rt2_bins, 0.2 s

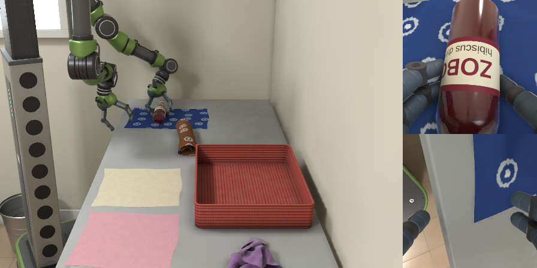R 260 -2 819, 44 -23 -87, 77 -39 50, 82, tips 0 -50 145, 12 49 147, -12 49 147. L 455 19 827, -15 -67 -72, -87 44 -23, 44, tips 0 32 144, 12 -31 146, -12 -27 146. Base. Camera -360 -2001 1587, 42 83 -37, 89 -45 0

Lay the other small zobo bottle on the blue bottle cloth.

0 128 128 128 128 128 128 88 128 128 128 128 128 128 128 128 128 128 127 128 128 128 128 181 128 143 132 128 115 131 128 117 131 128 128 128
